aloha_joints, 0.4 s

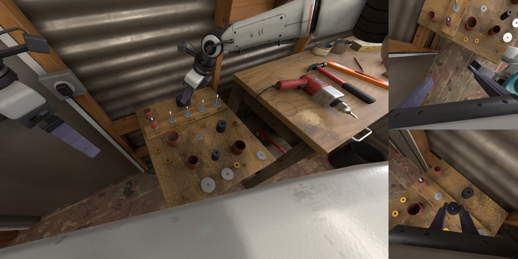R joints 111 24 -126 85 -67 43 1, 585 -74 886, 26 30 -92, 75 -66 0, 35. L joints 99 60 -80 121 -76 104 -157, 370 250 989, 0 0 -100, -64 -77 0, 128. Torso joints 318. Base. Head -12 55. Camera 141 -15 1276, 56 -12 -82, -21 -98 0
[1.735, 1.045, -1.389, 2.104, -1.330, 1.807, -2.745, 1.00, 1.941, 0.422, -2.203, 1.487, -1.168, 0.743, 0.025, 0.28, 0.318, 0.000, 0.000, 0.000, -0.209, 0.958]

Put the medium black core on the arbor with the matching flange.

[1.735, 1.044, -1.389, 2.104, -1.330, 1.807, -2.745, 1.00, 1.926, 0.424, -2.196, 1.478, -1.167, 0.743, -0.003, 0.21, 0.318, 0.000, 0.000, 0.000, -0.211, 0.958]
